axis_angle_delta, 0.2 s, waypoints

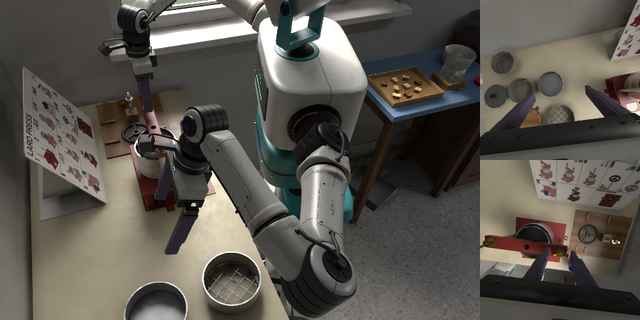R 454 -167 247, 0 0 -100, 27 -96 0, 52. L 369 309 312, 34 7 -94, 21 -98 0, 128. Base. Camera 284 798 997, -8 -69 -72, -100 8 4

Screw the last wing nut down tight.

right position: 0.0 0.0 -0.2; rotation: 0.00 0.01 1.00 18.0
left position: 0.0 0.0 0.0; rotation: 0.12 0.47 0.87 0.2
base: 0.0 0.0 0.0
